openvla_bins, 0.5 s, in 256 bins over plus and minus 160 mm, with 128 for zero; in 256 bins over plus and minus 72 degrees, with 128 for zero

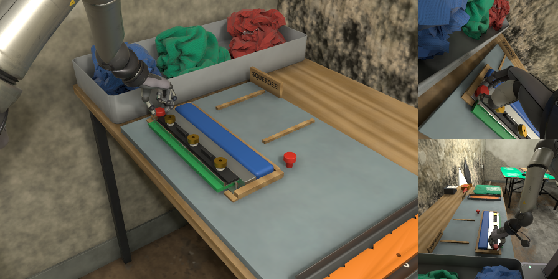R -124 -75 1046, 4 82 57, 84 -34 43, 16, tips 11 25 104, 20 53 105, 3 54 104, -8 36 47. Base. Camera 582, -3 -82 -57

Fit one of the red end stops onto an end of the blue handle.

128 136 133 128 128 128 5 129 129 127 128 128 128 128 128 128 128 128 128 128 128 128
